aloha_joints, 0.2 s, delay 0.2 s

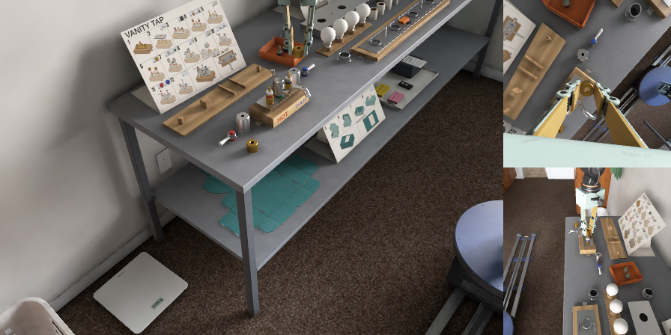R joints -23 45 84 -1 52 -96, 838 346 1004, -1 -1 -100, -87 -49 2, 36. Torso joints 151. Base. Camera -37 1519 1842, 50 -52 -69, -75 -66 -5
[-0.408, 0.789, 1.469, -0.011, 0.900, -1.668, 0.20, 0.151, 0.000, 0.000, 0.000]

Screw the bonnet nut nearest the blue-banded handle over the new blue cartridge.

[-0.445, 0.856, 1.433, -0.001, 0.852, -1.724, 0.16, 0.151, 0.000, 0.000, 0.000]
